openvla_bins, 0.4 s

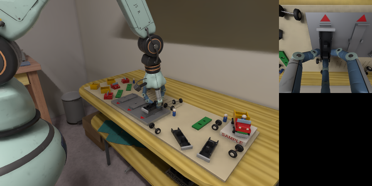R 74 41 693, 15 85 50, -20 -47 86, 25, tips 0 -24 147, 19 12 146, -14 8 144. Base. Camera 384, -2 -91 -41

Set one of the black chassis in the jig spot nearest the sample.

127 130 129 126 125 130 20 128 128 128 128 128 128 128 128 128 128 128 128
